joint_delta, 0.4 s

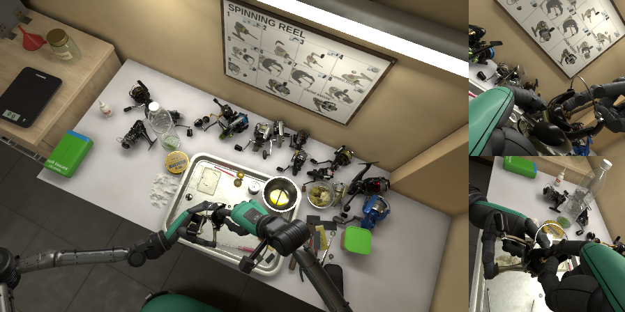R joints 104 45 -87 99 108 -61 -6, 509 -50 214, -17 8 -98, 49 87 -1, 0, tips 33 78 94, 29 110 121, 6 40 64, -10 38 59, -22 37 55. L joints 65 61 -87 123 127 26 24, 497 14 173, 20 -98 -5, -98 -20 -1, 82, tips 15 2 125, 23 -94 126, 6 -97 125, -10 -43 55, -22 -42 51. Torso joints 199. Base. Camera 399 -78 1039, 34 12 -93, 35 -94 0

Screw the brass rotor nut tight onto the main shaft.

R500502500502499500500500t500500500i499499501m500500500r500500500l500500500 L500500500501499500500485t502457496i500523500m500522499r500500500l500500500
